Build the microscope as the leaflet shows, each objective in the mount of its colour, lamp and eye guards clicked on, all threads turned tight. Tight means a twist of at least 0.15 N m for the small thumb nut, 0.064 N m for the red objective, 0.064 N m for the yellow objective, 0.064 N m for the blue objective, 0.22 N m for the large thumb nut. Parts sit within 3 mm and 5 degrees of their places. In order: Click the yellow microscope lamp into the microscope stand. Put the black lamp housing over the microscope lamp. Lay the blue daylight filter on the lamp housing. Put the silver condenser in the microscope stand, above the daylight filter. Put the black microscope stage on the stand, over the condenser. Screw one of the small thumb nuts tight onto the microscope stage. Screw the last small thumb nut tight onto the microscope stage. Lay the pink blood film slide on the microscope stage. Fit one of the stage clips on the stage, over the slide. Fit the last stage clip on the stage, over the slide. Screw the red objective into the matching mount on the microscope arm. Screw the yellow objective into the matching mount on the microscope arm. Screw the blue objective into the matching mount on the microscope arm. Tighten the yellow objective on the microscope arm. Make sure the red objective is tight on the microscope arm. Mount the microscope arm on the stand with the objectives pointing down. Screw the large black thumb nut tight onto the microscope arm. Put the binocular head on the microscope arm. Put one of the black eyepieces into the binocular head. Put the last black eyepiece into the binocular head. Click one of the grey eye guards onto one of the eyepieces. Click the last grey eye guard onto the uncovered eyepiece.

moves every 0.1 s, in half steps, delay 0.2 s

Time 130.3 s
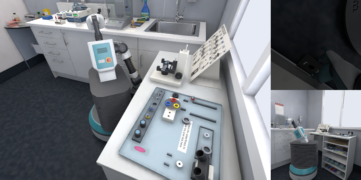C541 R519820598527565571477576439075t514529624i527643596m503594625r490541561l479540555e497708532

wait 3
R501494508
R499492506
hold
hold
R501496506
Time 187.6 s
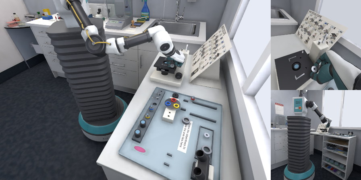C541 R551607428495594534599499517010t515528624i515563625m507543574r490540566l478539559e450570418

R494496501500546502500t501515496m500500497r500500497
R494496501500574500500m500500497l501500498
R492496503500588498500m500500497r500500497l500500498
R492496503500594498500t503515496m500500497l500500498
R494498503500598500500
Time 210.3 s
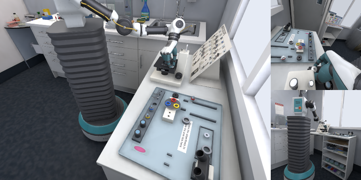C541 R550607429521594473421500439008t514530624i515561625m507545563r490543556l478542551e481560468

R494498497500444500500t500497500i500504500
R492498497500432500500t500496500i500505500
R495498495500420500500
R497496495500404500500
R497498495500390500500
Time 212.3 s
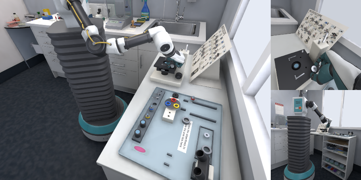C541 R551607428495594533599500517015t515526624i515568626m506543572r490540564l478541557e450570419

R497496504
R499496504500502500500t500505500i500494500
Rt500499500
R497496504500506500500t501506498i501492497r500500499l500500499
R495498503500534500500t501513496i502487495m500500497r500500497l500500497
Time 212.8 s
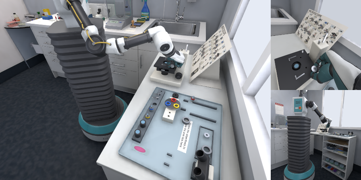C541 R551607428495594534599500516010t515529625i515563626m506543574r490540566l479540560e450570419

R494498501500566500500t502518495i503483494
R492496503500586498500t502517495m500500497r500500497l500500497
R492496503500592498500i502485495m500500497r500500497l501500498
R491496505500596500500m500500497l501501498
R493496505500602500500i502484494m500500497r500500497l500501498
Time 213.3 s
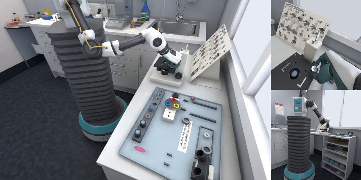C541 R550607428513594532593500463007t514531624i516562625m506543570r491540562l479540556e442578425

R493496505498606502500
R493496505498612502500t504515495m500500497r499500497l500500498
R495498507500618502500
R497496508500620500500t503516495m500500497r500501498l500501498
R497496510498618502500
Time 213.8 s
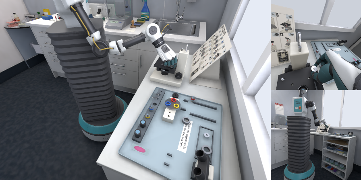C541 R550607429533594509525501403007t515530624i515561625m507543566r490540558l479540553e450585453

R499496508498612502500
R499496506498594502500i502486495m500501499r499501499l500501499
R499494506500580500500
R499496504500572500500
R499496504500558500500m500501499r500502499
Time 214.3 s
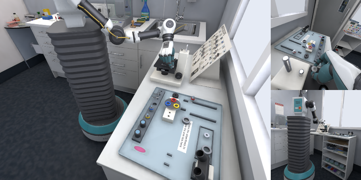C541 R550607429527594479440500420008t515530624i515561625m507544563r490542556l478542551e473569467

R498494502500530500500
hold
hold
R496496499t503513496i502488496
R496496499500494500500t501505499i501496499
R496498497500470500500t500499500i500501500
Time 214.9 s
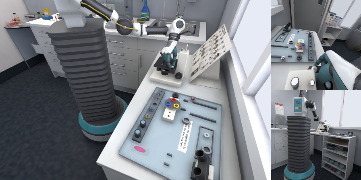C541 R550607429521594473421500438008t514530624i515561625m507545563r490543556l478542551e481560468

R494498497500446500500t500497500i500503500
R492496497500432500500t500497500i500503500
R495496495500420500500
R497498495500404498500
R497498495498390498500
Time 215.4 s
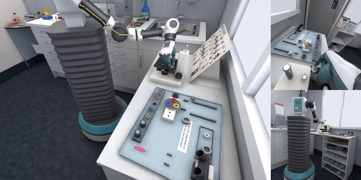C541 R550607429529594483450500414014t514526624i516564625m507545563r490543556l478542551e467575465

R499496494498380498500
R501496494498380500500
R503496496500382500500
R504496499500388500500
R504496501502396498500i500501500m500499502r500499501l500499501
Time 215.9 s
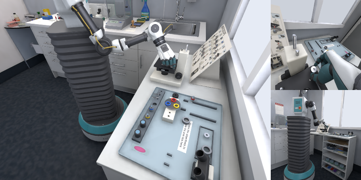C541 R550607428530594514544499410015t514526624i516565625m507545563r490543556l478542551e445585444

R506496501502400498500m500499504r500498504l501498502
R506496501502406500500i499502500m500499505l500498503
R506496501500408500500m500500504r500499504l501499503
R506498501502414500500t501500500i500501500m500500502
R504496501502432500500m500500502r500500502l500500502
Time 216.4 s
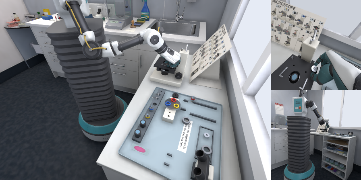C541 R550607428508594532598500478015t514526624i515567625m507544567r490541559l478540554e444575421

R502496500502464500500
Rt499500500l500500501
Rm500500502r500500502l501500501
hold
Rt500504500i500496500m499500505r500499504l501499503
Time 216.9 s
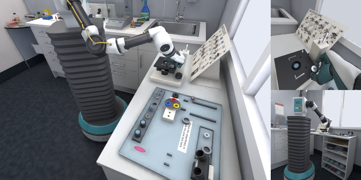C541 R551608428495594533599500517015t515526624i515568625m507544569r490541562l478540556e450570419

R497496504500502500500
Ri500496500
R499494504t500501500i500496500m500500501l500500501
R499496504500506500500t501503499i500497499
R495496503500534500500t501509497i501491497m500500498r500500498l500500498
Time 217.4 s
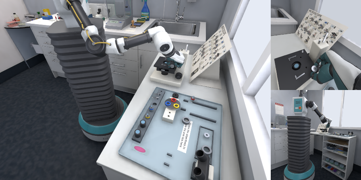C541 R551607428495594533599500516011t515529624i515565626m506543574r490540566l479539559e450570419

R492496503500566500500t502517495i502486495m500500497r500500497
R492496503500586498500t502517495i502486495m500500497l501500497
R492496503500594498500i502486495m500500497r500500497l501501497
R494496503500594500500t504515496m500500497r500500497
R495496503500598500500i502485495m500500497l500500498
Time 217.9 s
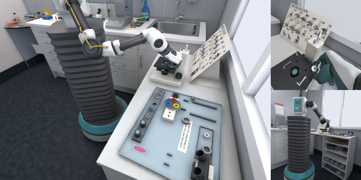C541 R550608428511594533595500470007t513531623i516562625m506544571r490540563l479539557e441579425

R495496505498606500500m500500497r500500497l500500498
R495496505498612502500
R495496507500620502500i502487496m500500497r500501497l500501498
R497496508500620502500
R497496510498618502500m500500497l500501498
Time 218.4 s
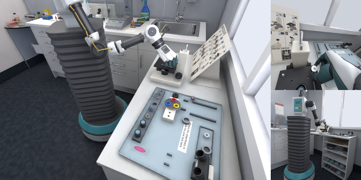C541 R550608429532594513535501406008t514530624i515561625m506544567r490540559l479540553e450585453

R499496508498610502500r500501499
R499494506498596502500
R499494506500582502500m500501498r499501499l500501499
R499496504500572500500
R499494504500558500500
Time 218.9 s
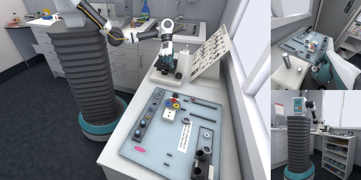C541 R550608429529594481445500417008t514530624i515562625m506544564r490542557l478541551e473569467

R498494502500532500500r500501499
hold
hold
R496494499500498500500t504513496i502489496
R496494497500492500500t502505499i501496499
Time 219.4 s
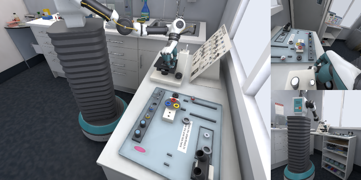C541 R550607429521594473421500439008t513531624i515562625m506545562r490543556l478542550e481560468

R494494497500470500500t500499500i500501500
R495494495500446500500t500497500i500503500
R495496495500432500500i500503500
R495496495500418500500
R497496495500404500500
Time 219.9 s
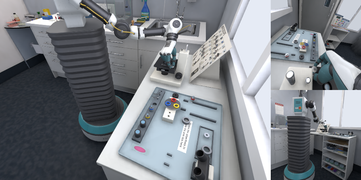C541 R550607429527594479439500421013t513527624i516564625m506545562r490543556l478542550e471571466

R497498495498390498500
R499496496498386498500
R498496498498414500500
R500494500500456500500
hold
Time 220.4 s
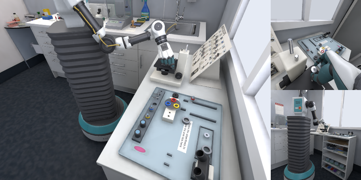C541 R550607428533594507521500402014t514526624i516565625m506545562r490543556l478542550e450585453

Ri500501500m500500501r500499501l500500501
hold
Rt501500500m500499505r500499504l501498503
Rt501499500i500501500m500498507l501498505
R496498499m500498507r500499507l500499503
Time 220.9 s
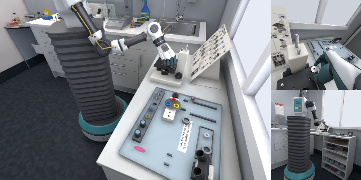C541 R550607428532594511532500405014t514527624i516566625m506545563r490542557l478542551e449585451

Ri500501500m500498504l501498503
Ri499501500m500500502r500499505l501498503
Rm500500502r500500502
Rr500500502l500500502
Rm500501502r500500501
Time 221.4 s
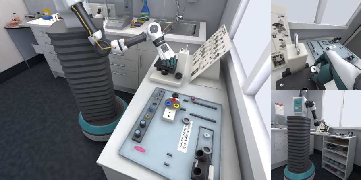C541 R550607428532594511532500405015t514526624i515568625m506542572r490540565l479538558e449585451

Rt500504500i500496500m500502502l500501502
R499496504
Ri500496500
R499496504t501498500i501496500m500500501
R500496502500504500500i500496500
R499496504500518500500i500496500
R497496504500530500500t500504500i500497499
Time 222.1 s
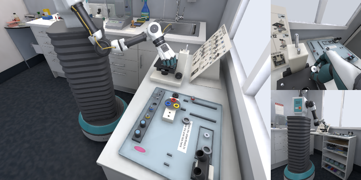C541 R550607428532594511532500405012t515527624i515564625m507544574r490540566l479539560e449585452

R497496506498538500500t501513497i502489496m500500497r500500498l500500498
R497498506498540500500t502521494i504481493r500500497l501500497
R497496506500540500500t502522493i503480492m500500497
R497496504500538500500t503521493i503479492m500500497r500500497l501501497
R499496504500540500500m500500497r500500497
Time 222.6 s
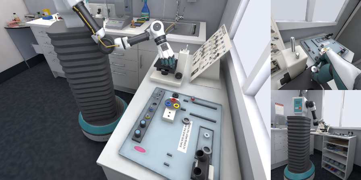C541 R550607429534594501504500400008t514529624i517562625m507544572r490540564l479539558e455583459

R497496504500540500500m500500497l500500498
R497496504500538500500t505520493m500500497r500500497l500500498
R497496504500536500500
R497496504500522500500t506520494m500500497r500501497l500501498
hold
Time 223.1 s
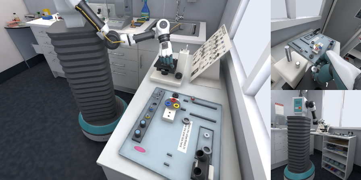C541 R550607429532594490470500405007t513530623i516561625m507544567r490540560l479540554e464577464

Rm500500497r500501498l500501498
R498496502500500500500
Rt506520494i503481493
Rt502510497i501491497
R498498500500498500500t499500500i500501500m500500501r500500501l500500501
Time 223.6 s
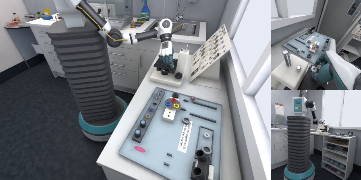C541 R550607429532594488464500407008t514530624i516561625m507544564r490541557l478541552e465576465

R497498495500474500500t500497500i500502500
R497498494500438500500t500496500i500503500
R497498494500412500500
R497496494498404498500i500502500
R498494498498426498500
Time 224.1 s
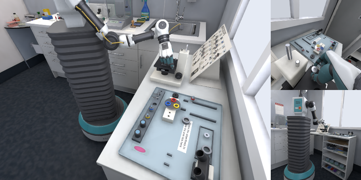C541 R550608428533594500499500400014t513526624i516564625m507544564r490541558l478541553e456582459

R500494500500462498500i500501500m500500501l500499501
Rm500500502r500500501
R499498504t501500500i500501500m500500503r500500502l500500501
Rm500500503l501500502
Ri499501500m500500505r500499504l501499504
